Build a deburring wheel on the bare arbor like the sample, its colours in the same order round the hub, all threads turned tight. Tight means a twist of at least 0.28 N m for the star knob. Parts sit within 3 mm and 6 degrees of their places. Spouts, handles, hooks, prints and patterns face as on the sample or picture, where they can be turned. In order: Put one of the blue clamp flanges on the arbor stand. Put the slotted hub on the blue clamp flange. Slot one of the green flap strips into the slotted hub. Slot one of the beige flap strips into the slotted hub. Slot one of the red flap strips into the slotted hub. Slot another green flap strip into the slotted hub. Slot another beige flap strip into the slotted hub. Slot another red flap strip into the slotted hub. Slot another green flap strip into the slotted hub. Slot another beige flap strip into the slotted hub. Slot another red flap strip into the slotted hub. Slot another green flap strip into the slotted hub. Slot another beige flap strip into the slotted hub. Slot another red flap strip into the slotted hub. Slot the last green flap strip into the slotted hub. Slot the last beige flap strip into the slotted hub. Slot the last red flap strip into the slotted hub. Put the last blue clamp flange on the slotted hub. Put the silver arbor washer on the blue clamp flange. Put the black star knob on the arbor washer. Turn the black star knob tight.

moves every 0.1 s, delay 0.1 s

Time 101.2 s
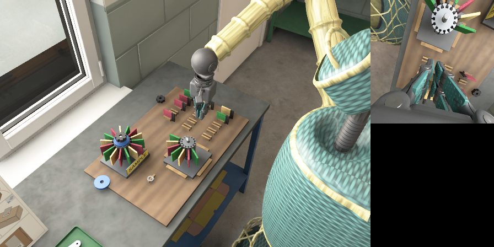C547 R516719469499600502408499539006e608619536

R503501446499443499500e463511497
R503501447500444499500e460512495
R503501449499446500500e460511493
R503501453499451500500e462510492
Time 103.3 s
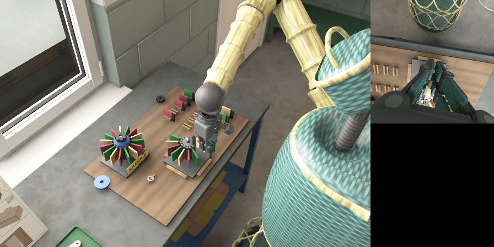C547 R519724433501600501434502425006e577626530

hold
hold
R500500499
hold
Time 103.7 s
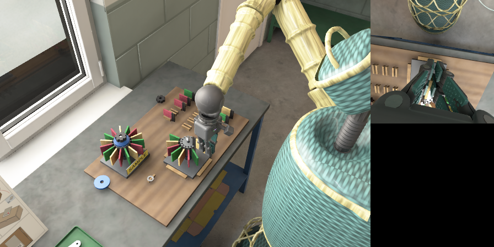C547 R519726433501600501434502425006e577627530

hold
R500504500
R500509500
R500516500e492508501
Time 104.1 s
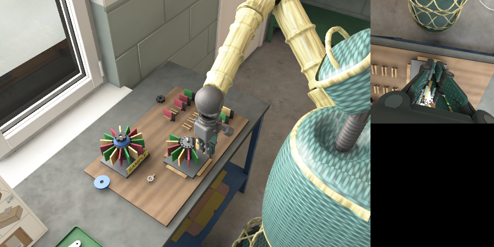C547 R519727433501600501434502425006e576627530

R500520499e490510501
R501519500e491508500
R501515500e493505500
R500509499e495504500
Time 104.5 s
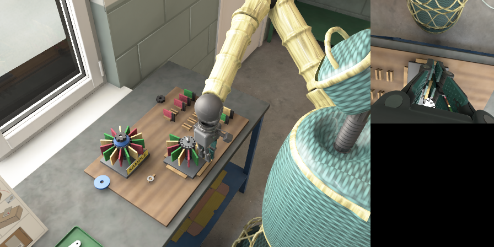C547 R519735433501600502434502425006e573630530

R500505499500500500510
R500501500500500500505
hold
hold
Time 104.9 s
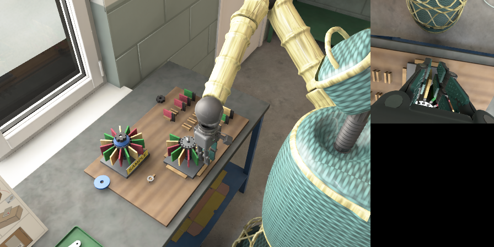C547 R519736433501600502434502425012e571631530

hold
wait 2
R500494500
R500486500
R499471501500502500500
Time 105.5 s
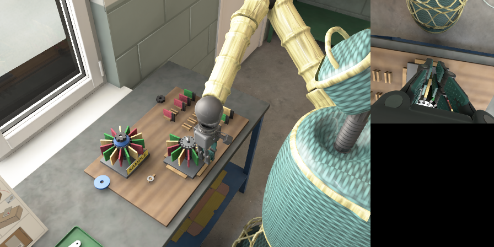C547 R519736433501600502434502425011e572631530

R497462504500505500500e520487502
R492467513500516500500e523488504
R486480524500529500500e523489504
R479490535500541500500e522489503
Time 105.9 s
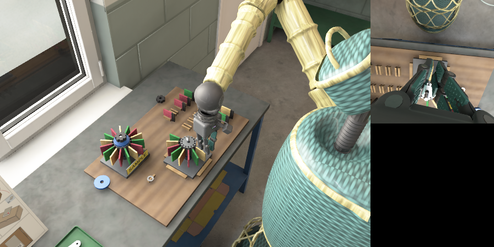C547 R518722435500600501426501433011e580625530

R476497541500548500504e519490501
R474500543501551500500e517489499
R474502543501552501500e512489496
R474504543501552501500e509490495
